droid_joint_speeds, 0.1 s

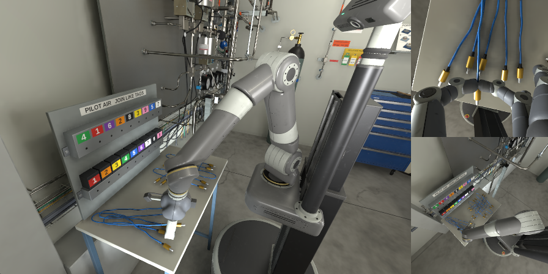R joints -60 20 -4 117 -26 48 120, 370 370 763, 17 -6 -98, 39 -91 13, 0, tips 0 -14 158, 30 107 171, 0 7 160, -30 99 174. Torso joints 561. Camera 97 750 1353, 36 -82 -45, -90 -43 6

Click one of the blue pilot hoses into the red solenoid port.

[0.00, 0.00, 0.00, -0.01, 0.00, 0.01, -0.01, 1.00, 0.000, 0.009, -0.005, 0.000, -0.017, 0.010, 0.000, 0.000, 0.000, 0.000, -0.015, 0.009, 0.000]
